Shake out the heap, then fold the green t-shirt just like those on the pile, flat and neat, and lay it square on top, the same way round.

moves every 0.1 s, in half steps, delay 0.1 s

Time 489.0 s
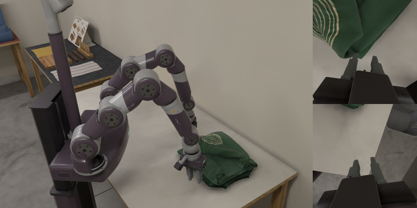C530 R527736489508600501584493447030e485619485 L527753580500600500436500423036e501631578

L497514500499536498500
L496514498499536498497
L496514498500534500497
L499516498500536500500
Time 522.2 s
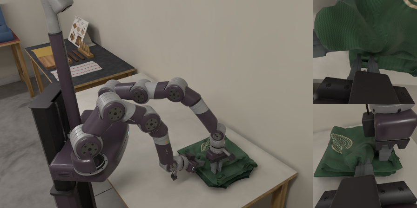C530 R541760543571548551558500419004e480667504 L558769536500600500589500545020e512661549

L500522494497498497500
L506516489495500494500
L511508482494500490500
L514502477492500488500
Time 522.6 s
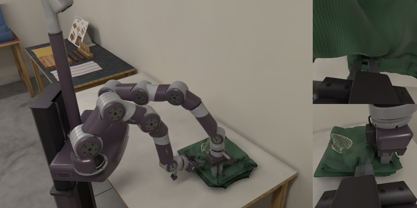C530 R541760543571548551558500419004e480667504 L560773533505600496589497545020e512664549

L515498474489500488500
L516498476489500488500
L517498477492500488500
L517496477492500488500
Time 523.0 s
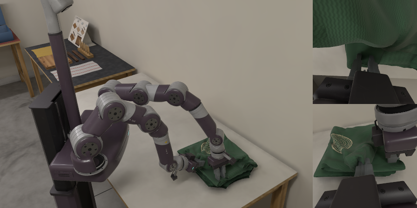C530 R541760543571548551558500419004e480667504 L564773528513599490589493546020e512664548

L517496477492500488500
L514498477494500490500
L514498477493500492500
L516498478492500491500
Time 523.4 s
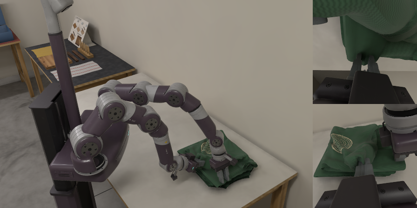C530 R541760543571548551558500419004e480667504 L567772523519597485588489546020e512665547

L518496479492500488500
L517492483495502486500
L516486488498504483500
L516478494501504483500
